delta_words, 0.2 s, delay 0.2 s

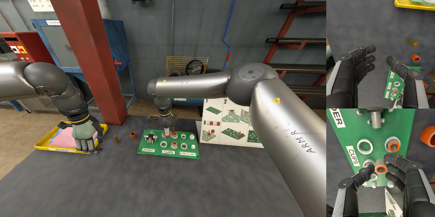R 34 494 412, 16 99 -1, 10 0 100, 23, tips 0 -21 145, 23 16 146, 0 20 147, -23 17 146. L -281 405 276, 0 100 0, 9 0 100, 23, tips 0 21 145, 23 -19 146, 0 -19 146, -23 -19 146. Base. Head 6 37. Camera 560, 0 61 79, 100 0 0

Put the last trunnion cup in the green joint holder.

R left 29 down 13 near 31 tipnear 1 close 15t500503499i500500500m500494498r500500500 L right 0 open 1t500500500i500501500m500500500r500500500 B500500500
